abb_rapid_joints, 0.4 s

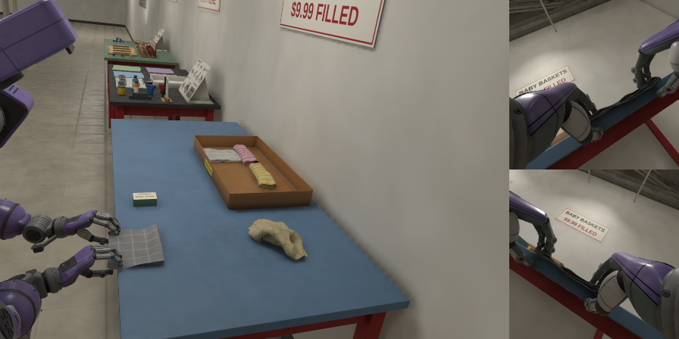R joints 50 41 -97 112 -86 -77 112, 383 -39 -4, 85 24 -48, 46 13 88, 27, tips 15 26 124, 21 69 125, 4 69 125, -13 65 122. L joints -8 11 -10 114 -2 23 4, 384 105 -4, 85 -24 -47, -45 13 -88, 25, tips 15 -29 123, 21 -69 125, 4 -69 125, -13 -66 122. Torso joints 395. Base. Camera 373 -1010 694, 34 86 -37, 94 -32 12
T_ROB_R: MoveAbsJ [50.4,41.2,-96.7,112.4,-86.2,-77.2,112.4], vmax, fine, tool0;
T_ROB_R: g_MoveTo 27.4;
T_ROB_R: Set_thumb [15.4,26.1,123.6];
T_ROB_R: Set_index [20.9,68.6,124.9];
T_ROB_R: Set_middle [4.0,68.6,124.9];
T_ROB_R: Set_ring [-12.5,65.5,121.5];
T_ROB_L: MoveAbsJ [-7.8,10.6,-10.4,113.9,-2.2,23.1,4.3], vmax, fine, tool0;
T_ROB_L: g_MoveTo 24.8;
T_ROB_L: Set_thumb [15.3,-29.2,123.5];
T_ROB_L: Set_index [21.0,-68.7,125.0];
T_ROB_L: Set_middle [3.6,-69.4,124.7];
T_ROB_L: Set_ring [-12.8,-65.7,121.6];
Set_torso [395.3];
Set_base [0.0,0.0,0.0];

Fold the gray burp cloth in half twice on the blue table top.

T_ROB_R: MoveAbsJ [50.9,41.5,-96.0,113.8,-85.2,-76.5,111.2], vmax, fine, tool0;
T_ROB_R: g_MoveTo 16.7;
T_ROB_R: Set_thumb [15.4,30.6,124.3];
T_ROB_R: Set_index [20.9,62.4,125.2];
T_ROB_R: Set_middle [4.0,60.8,125.3];
T_ROB_R: Set_ring [-12.5,59.6,121.6];
T_ROB_L: MoveAbsJ [-7.5,10.5,-10.5,115.6,-2.3,21.1,4.3], vmax, fine, tool0;
T_ROB_L: g_MoveTo 15.2;
T_ROB_L: Set_thumb [15.3,-31.4,124.2];
T_ROB_L: Set_index [21.2,-61.3,125.5];
T_ROB_L: Set_middle [3.5,-62.0,125.1];
T_ROB_L: Set_ring [-12.8,-59.7,121.7];
